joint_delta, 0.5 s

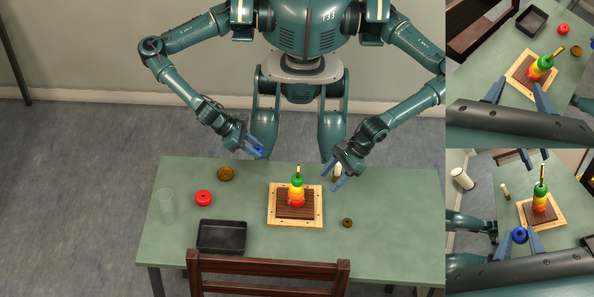R joints 69 62 -87 109 -65 47 -58, 420 -135 167, 3 73 -68, 100 -5 -1, 31. L joints 83 43 -99 98 -89 42 -13, 525 87 162, 26 -53 -80, -90 -44 -1, 57. Torso joints 391. Base. Camera 1668 -62 1464, -69 -10 -72, -11 99 -3

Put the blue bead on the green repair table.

R362463485386537449303490 L406459584438692504150500 B500500500
